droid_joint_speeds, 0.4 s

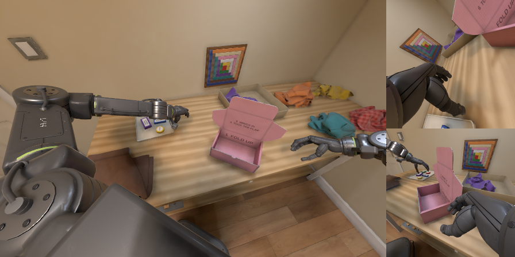R joints 74 51 -83 70 135 -67 -28, 541 -211 953, -46 44 -77, 69 72 0, 34, tips 13 16 104, 18 63 105, 3 63 105, -11 63 102, -23 65 92. L joints 95 73 -117 115 33 -38 57, 530 309 911, 22 10 -97, -95 27 -18, 70, tips 12 2 104, 17 -80 105, 3 -80 105, -10 -81 102, -23 -79 90. Torso joints 720. Base. Head 27 48. Camera 124 36 1388, 60 30 -74, 45 -89 0

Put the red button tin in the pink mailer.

[0.00, 0.00, 0.00, 0.00, 0.00, 0.00, 0.00, 0.58, 0.000, 0.000, 0.000, 0.000, 0.000, 0.000, 0.000, 0.000, 0.000, 0.000, 0.000, 0.000, 0.000, 0.000, 0.000, 0.12, 0.05, -0.19, -0.52, 0.29, 0.16, -0.34, 0.13, 0.000, 0.000, 0.000, 0.000, 0.000, 0.000, 0.000, 0.000, 0.000, 0.000, 0.000, 0.000, 0.000, 0.000, 0.000, -0.001, 0.000, 0.000, 0.000, 0.00, 0.00]
